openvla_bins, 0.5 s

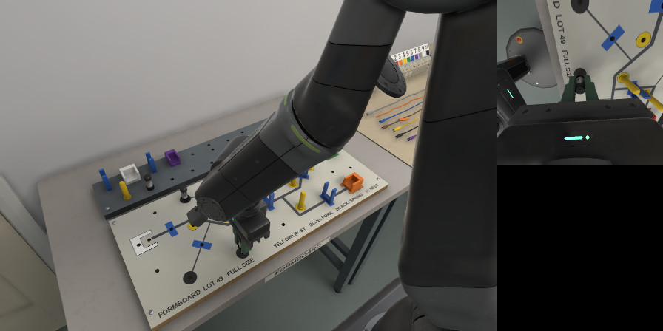R -12 161 632, -1 72 69, -55 -58 60, 16. Base. Camera 591, 2 -72 -69

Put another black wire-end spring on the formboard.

128 139 139 128 128 128 0 128 128 128
